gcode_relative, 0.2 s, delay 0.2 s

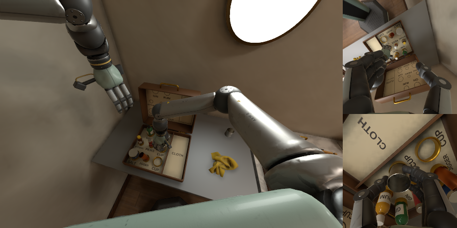R 486 4 70, -1 3 -100, -53 85 3, 43, tips 0 -33 145, 23 14 146, 0 28 147, -23 19 147. L 504 151 458, 0 -1 -100, 81 59 0, 73, tips 0 46 145, 23 -44 146, 0 -45 147, -23 -44 146. Base. Head -8 48. Camera 134 -10 765, 66 -9 -75, -14 -99 0

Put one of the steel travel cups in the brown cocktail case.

T1 G91 G1 X-0.2 Y0.0 Z-4.7 A0.0 B0.0 C0.0 S27.4
T2 G91 G1 X0.0 Y0.0 Z0.0 A0.0 B0.0 C0.0 S72.8
